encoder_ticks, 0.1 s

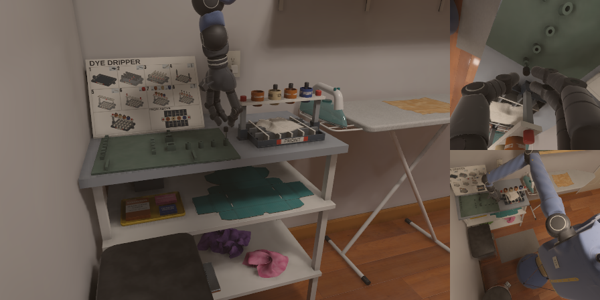R joints 66 103 -101 94 -65 -5 148, 260 -928 102, -18 -10 -98, 40 -92 2, 19, tips 0 -21 176, 15 20 178, -15 20 178. Torso joints 923. Base. Camera 619 -34 402, -34 -86 -39, -93 37 0
2797,3221,901,3119,1313,1992,3735,19,0,-21,176,15,20,178,-15,20,178,923,0,0,2048

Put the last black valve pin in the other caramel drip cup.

2796,3222,899,3120,1315,1992,3735,20,0,-21,176,15,20,178,-15,21,178,923,0,0,2048
